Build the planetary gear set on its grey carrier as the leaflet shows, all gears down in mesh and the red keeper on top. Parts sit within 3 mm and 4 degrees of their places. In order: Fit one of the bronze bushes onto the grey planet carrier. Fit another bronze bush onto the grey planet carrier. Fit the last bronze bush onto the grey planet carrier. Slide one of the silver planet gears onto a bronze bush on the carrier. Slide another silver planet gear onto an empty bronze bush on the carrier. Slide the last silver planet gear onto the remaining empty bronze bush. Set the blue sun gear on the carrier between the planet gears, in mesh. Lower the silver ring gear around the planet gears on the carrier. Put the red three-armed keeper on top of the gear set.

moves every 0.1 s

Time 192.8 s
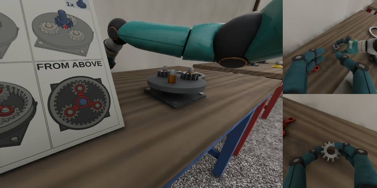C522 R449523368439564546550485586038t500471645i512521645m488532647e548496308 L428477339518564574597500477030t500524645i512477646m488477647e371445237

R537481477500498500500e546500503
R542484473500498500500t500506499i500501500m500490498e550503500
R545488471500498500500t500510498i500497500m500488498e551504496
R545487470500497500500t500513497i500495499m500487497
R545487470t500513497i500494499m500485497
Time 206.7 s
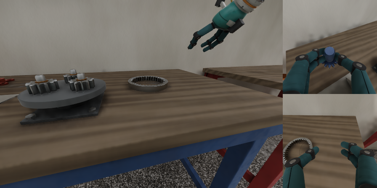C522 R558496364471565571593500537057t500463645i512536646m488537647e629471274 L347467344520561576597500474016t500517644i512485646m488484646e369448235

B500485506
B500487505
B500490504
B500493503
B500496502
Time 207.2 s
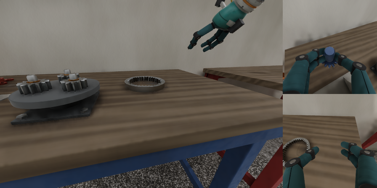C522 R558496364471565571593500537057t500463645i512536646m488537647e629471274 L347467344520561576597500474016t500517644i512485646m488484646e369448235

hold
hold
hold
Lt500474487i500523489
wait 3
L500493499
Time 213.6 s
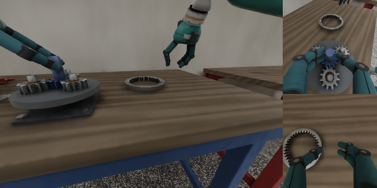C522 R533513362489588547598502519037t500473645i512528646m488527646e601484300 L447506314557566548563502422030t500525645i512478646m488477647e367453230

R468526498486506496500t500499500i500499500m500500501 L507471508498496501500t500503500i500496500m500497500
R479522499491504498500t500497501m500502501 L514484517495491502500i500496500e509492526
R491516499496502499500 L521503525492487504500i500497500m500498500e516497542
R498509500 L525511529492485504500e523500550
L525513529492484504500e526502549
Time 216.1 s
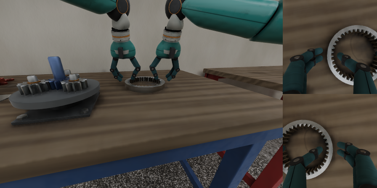C522 R523527362496594534599500513037t500472646i512527646m488527647e588489305 L484526361502594535600500495037t500528645i512474647m488474647e430461289

R500513501t500505500i500496501m500494500 L500513501t500495500i500505500m500505500
R500510500t500505500i500495500 L500510500m500505500
R500505500t500505500i500494500m500494500 L500506500t500495500i500505500m500505500
Rt500505500i500494500m500494500 Lt500495500i500505500m500505500
Rt500505500i500495500m500494500 Lt500495500i500505500m500505500
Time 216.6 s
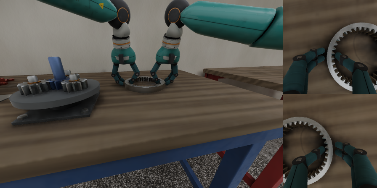C522 R523531362496594534599500513024t500479646i512520647m488520647e588491305 L483530361501594535600500495024t500521645i512480647m488479647e430463289

Rt500505500i500494500m500494500 Lt500495500i500505500m500505500
Rt500505500i500494500m500494500 Lt500498500i500505500m500505500
Rt500500499i500494500m500494500 Lt500501500i500505500m500505500
Rt500499500i500494500m500494500 Lt500501500i500505500m500505500
Rt500506498i500496498m500495498 Li500505500m500505500
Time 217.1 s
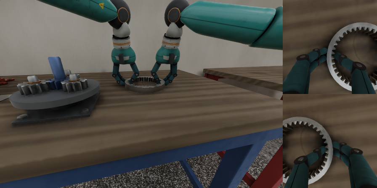C522 R524531362496594534599500513015t500481646i512514647m488514648e588491305 L483530361501594535600501495017t500519646i512486647m488484647e431463289

Rt500519493i500488495m500487495 Li500500499m500505500
Rt500529485i500481490m500480490 Li500499500m500506500
Rt500531483i500478489m500477488
R500501500i500477488m500476488 Lt500494498i500505499m500505498
Ri500477489 L502502500500500499500t500482492i500514494m500513494
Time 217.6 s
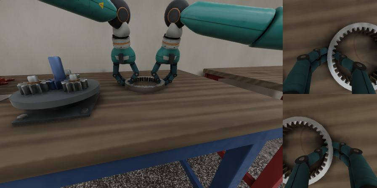C522 R523531362496594534599500513010t500485645i512512646m488513646e588491305 L483530361501594535600501495014t500519646i512487647m488487647e431463289

Lt500472486i500522490m500521489
R500499500e503497501 L501500500t500471484i500523488m500523488
R500494500e503494502 L501494500t500472485i500522489
R499486500 L500486499
R492471498501498501500t500526486i500480490m500479490 L492471497501498500500e491479497
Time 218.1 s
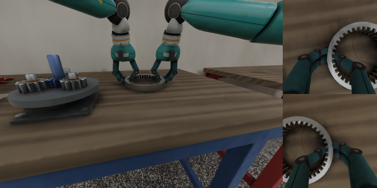C522 R523527362496594533599500513010t500485645i512512646m488513647e588489305 L483526360502594534600500495011t500516644i512489646m488488646e430462289

R482459495501497501500t500529484i500477489m500476488 L483459493500497500500
R473453493500496500500 L474453488500496499500
R468453492500495500500 L468454486500495499500
R466453492500494500500 L466454486500494500500
R467455491500495500500 L467455485499494500500
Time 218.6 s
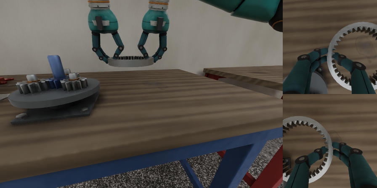C522 R508504358493594533598499522010t500485645i512512646m488513647e577479311 L468503354499594535600500503011t500516644i512489646m488488646e416448283

R469457492500495501500e473473508 L470457486500495500500
R472462493500495501500e479467505 L472462488500496500500
R480472495e485473503 L480471491500496499500
R488481496500498500500e490484501 L488481494
R495492497e494495501 L495492497
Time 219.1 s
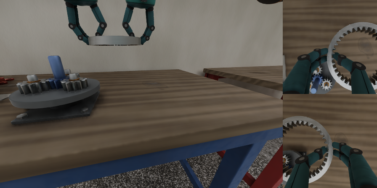C522 R497489356491594533596499528010t500485645i512512646m488513647e566466314 L457489349497594535600500509011t500516644i512489646m488488646e407440276

Re500498500 L498494500
hold
L500498499500499500500
hold
hold
hold
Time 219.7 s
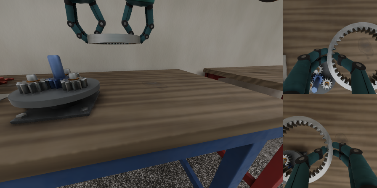C522 R496489356491594533596500528010t500485645i512512646m488513647e565465314 L457488349497594535600500509011t500516644i512489646m488488646e406439276

B497504500
B492510500
B485517500
B480523501
B476528501
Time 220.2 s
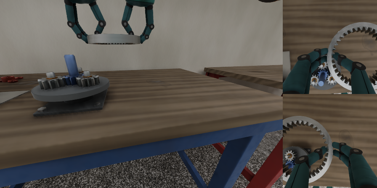C522 R496489356491594533596500528010t500485645i512512646m488513647e567465315 L457488349497594535600500509011t500516644i512489646m488488646e408439278

B473531501
R500498499 B471533500
B471534500
B471534501
B474531501
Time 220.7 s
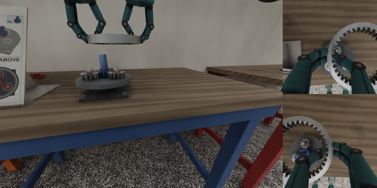C522 R496489356491594533596500528010t500485645i512512646m488513647e567465316 L457488349497594535600500509011t500516644i512489646m488488646e408440278

B477527501
B482521500
B487515500
B493508500
hold
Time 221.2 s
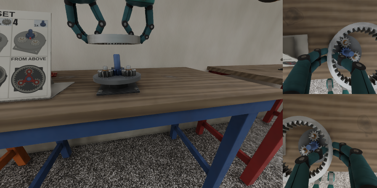C522 R496489356491594533596499528010t500485645i512512646m488513647e566465314 L457488349497594535600500509011t500516644i512489646m488488646e407440277

hold
R501492500 L501492500500500500500 B500500500
R500488498e501489500 L500488498
R499497498e505490499 L499497498
R500515500500499500500e507502499 L500515499500499500500
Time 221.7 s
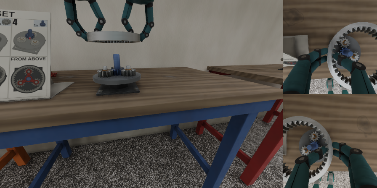C522 R496488356491594533596499528010t500485645i512512646m488513647e566463314 L457488349497594535600500509011t500516644i512489646m488488646e407439276

R501530502e508515499 L501530501500498500500
R501536502500499500500e507520499 L501537500t500473486i500522489m500523488
R500527500e506516499 L500527499
R500514498e504509499 L500515498
R501505498e502504500 L500506498
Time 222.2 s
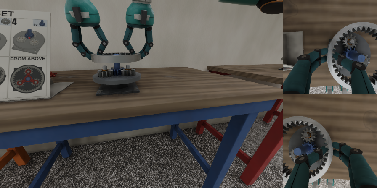C522 R496503357491594533596499529010t500485645i512512646m488513647e569470313 L457503349497594535599500510011t500516644i512489646m488488646e405446277

Re501501500
hold
R500497499
hold
R499502498498500501500 L499500498498499500500
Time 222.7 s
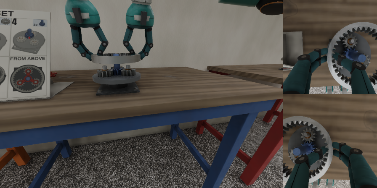C522 R496503357491594533596499529010t500485645i512512646m488513647e569471313 L457503349497594535599500511011t500516645i512489646m488488646e405446278

R498505498496499501500 L498503498496499501500
R498507499497499501500 L498506498
R499507499 L499506499
R500507498 L500507499499499500500
R500507498 L500507499
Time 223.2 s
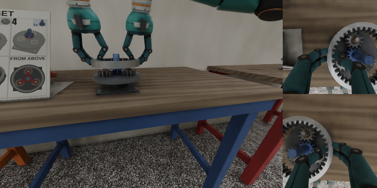C522 R496508356490595530596501529010t500485645i512512646m488513647e568473313 L456507349495595531599501511011t500516644i512489646m488488646e406448279

R500507499 L500507499500500500500
R500507499 L500507499
R500507499 L500507499
R501508499 L500508499
R501509499 L500509499
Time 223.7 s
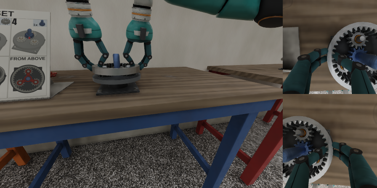C522 R496514356489595530596501530010t500485645i512512646m488513647e569476313 L456512349495595531599501511011t500516645i512489646m488488646e406450279

R500508499 L500509499
R500503499 L500504499
hold
hold
R501498499499500501500
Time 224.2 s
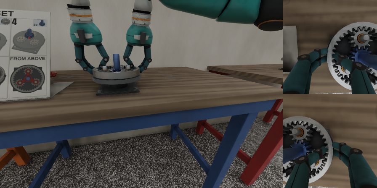C522 R496516356489595530596501530010t500485645i512512646m488513647e569478313 L456515349495595531599501511011t500516644i512489646m488488646e406452279

hold
hold
R500497499
hold
hold
L500497499
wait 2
R500499499500500500500t500515494i500488495m500487495 L500499499t500486494i500512495m500512495
Rt500499500i500499500m500499500 Lt500501500i500501500m500501500
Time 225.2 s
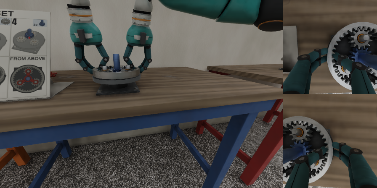C522 R495516357489595529596502529011t500484645i512513646m488513647e569478313 L456515349495595531599501511012t500517645i512488646m488488646e406452279

Rt500499500i500501500m500501500 Lt500501500i500499500m500499500
Rt500498500i500503500m500503500 Lt500502500i500497500m500497500
Rt500497499i500504499m500504499 Lt500502499i500497499m500496499
Rt500496499i500506499m500506499
Rt500495500i500505500 Lt500502500m500498500
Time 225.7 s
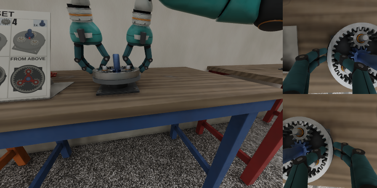C522 R496516357489595529596502529020t500481645i512518646m488518646e569478313 L456514349495595531599501511019t500520644i512485646m488484646e406452279

Rt500495500m500503500 Li500499500
Rt500495501
Rt500495501
Rt500495501
hold
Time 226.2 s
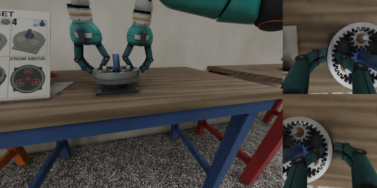C522 R496516357489595529596502529024t500478645i512520646m488520646e569478313 L456514349495595531599501511020t500520644i512485646m488483646e406452279

R499496499t500495501e500494500 L500497500t500502500
R499490499t500495502 L500490500
R506484502501499500500 L497480496502501500500
R518483506502498500500 L490472489505503500500t500499501i500496501m500497500
R532484510503498500500t500491499i500510500m500510500 L483466481509506499500
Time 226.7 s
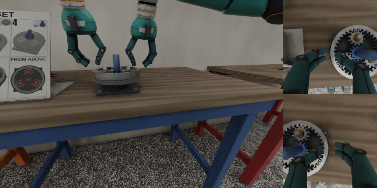C522 R501510358488594531595502531030t500473647i512520646m488520646e572475312 L454506346497593536600500508022t500522645i512483646m488482646e402448276

R544492514504497501500t500487499i500517500m500517500 L478467474513508499500
R550498517504496501500t500490499 L475469471515509499500i500498500
R551500518504496501500e543498486 L474470470516510498500
R550499517504497501500 L473470470516510498500
R550499517505497501500 L473470470515509499500
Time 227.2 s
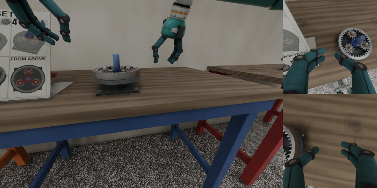C522 R527508368484592537593501537057t500462645i512536646m488537646e594474306 L440488330507579561600498490023t500521646i512480646m488480646e379442252

R550499517505496501500 L474470471515509499500
R546500515504496501500 L477474473513509499500
R537500513503498501500 L481479478511507499500
R524500508502499500500 L487485486508505499500
R513500505501499500500 L492493493504503499500
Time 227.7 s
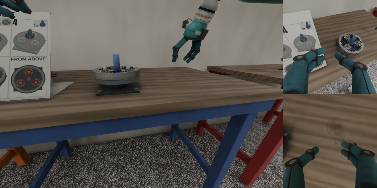C522 R546508374481589541591500542057t500462645i512537646m488537646e607473298 L431476319517564575597500478023t500521645i512480646m488480646e368441224

R505500503 L496497498
R501500501
hold
hold
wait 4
B502501503
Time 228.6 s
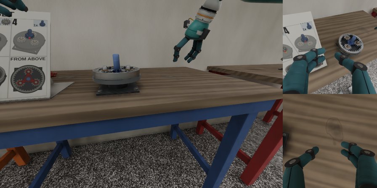C522 R547508375481589541591500542057t500462645i512537646m488537646e608473298 L430476319518564575597500477023t500521646i512480646m488480646e368441222

B508504511
L500501501 B517509523
B526515536
B534520547
R498501501 B542524557
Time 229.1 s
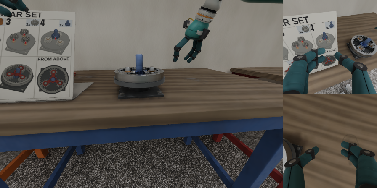C522 R547508375481589541591500542057t500462645i512537646m488537646e611473294 L430476319517564575597500477023t500521646i512480646m488480646e370441223

B547527565
B551529571
B554532576
B554533577
B554533578
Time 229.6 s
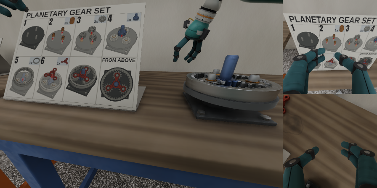C522 R547508374481589541591500542057t500462645i512537646m488537646e613473292 L430476319518564575597500477023t500521646i512480646m488480646e371441223

B553532576
B550530570
B546527564
B540523556
B533519547
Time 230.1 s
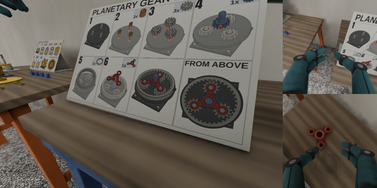C522 R547508374481589541591500542057t500462645i512537646m488537646e611473294 L430476319518564574597499477023t500521646i512480646m488480646e370441222

B526514537
B518509525
L501499499 B508504511
hold
hold
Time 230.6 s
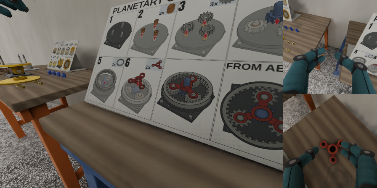C522 R547508374481589541591500542057t500462645i512537646m488537646e608473298 L430476319518564575597500477023t500521646i512480646m488480646e368441222

hold
hold
hold
hold
hold
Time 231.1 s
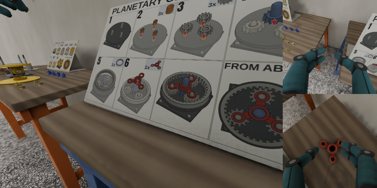C522 R547508374481589541591500542057t500462645i512537646m488537646e608473298 L430476319518564575597500477023t500521646i512480646m488480646e368441222

R501506501
R503514502
R504525502
R505531503
R504528502500501500500
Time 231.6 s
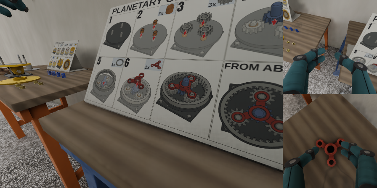C522 R549519376481589541591500542057t500462645i512537646m488537646e609477297 L430476319518564575597500477023t500521646i512480646m488480646e368441222

R502519501
R501508500
R501503500
hold
hold
R499504500
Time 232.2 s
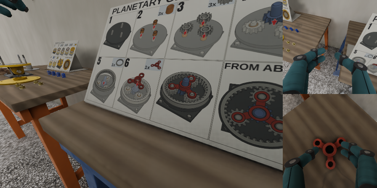C522 R549523376481589541591500541057t500462645i512537646m488537646e609480296 L430476319518564575597500477023t500521646i512480646m488480646e368441222

R499508499
R500512499
R500514499t500504500i500496500m500496500
R500513499t500512500i500488500m500488500
R499510499t500512500
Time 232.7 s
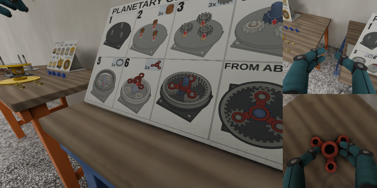C522 R549529375481589541591500541045t500468646i512531647m488531647e609483295 L430476319518564575597500477023t500521646i512480646m488480646e368441222

R499505499t500504500i500497500m500496500
R500502499t500507498i500495499m500495499
Rt500518494i500488496m500487496
Rt500528488i500479493m500478493
Rt500528488i500479493m500478493
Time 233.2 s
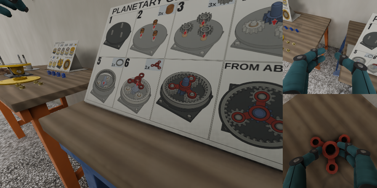C522 R549530375481589541591500542035t500474644i512526646m488527646e609483295 L430476319518564575597500477023t500521646i512480646m488480646e368441222

Rt500529487i500477492m500476492
Rt500528488m500475492
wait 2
R500494500
R502486499
R511475497501502500500
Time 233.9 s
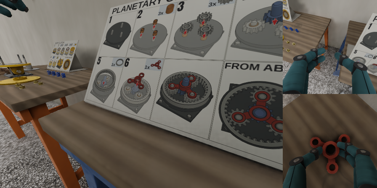C522 R550527374481589541591500541035t500475644i512526646m488527646e610482295 L430476319518564575597500477023t500521646i512480646m488480646e368441222

R521468493500504500500e516480490
R532466489500507500500e522475484
R540468486500508500500e525475479
R543470485500509500500e525475476
R543470486500509500500e523474474
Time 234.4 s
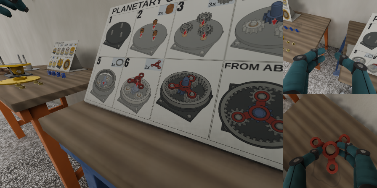C522 R569510368487589544596500528035t500475644i512526646m488527646e621470286 L430476319518564574597500477023t500521646i512480646m488480646e368441222

R543470486500509500500
R542470486500508500500
R539473486500508500500
R535475488500507500500
R525482491499505500500
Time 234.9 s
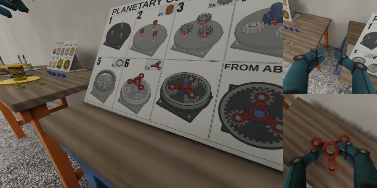C522 R590496361494589545599500514035t500475644i512526646m488527646e630456272 L430476319518564575597500477023t500521646i512480646m488480646e368441222

R516488495500503500500
R508494498500502500500
Rt500527489i500478493m500476492
hold
hold
B498501497
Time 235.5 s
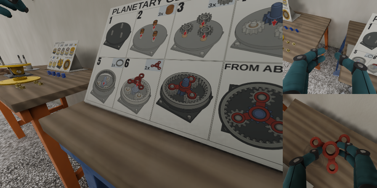C522 R593494361495589545599500512035t500475644i512526646m488527646e631453269 L430476319518564575597500477023t500521646i512480646m488480646e368441222

B494506490
B489514480
B484521470
B479526461
B476531454
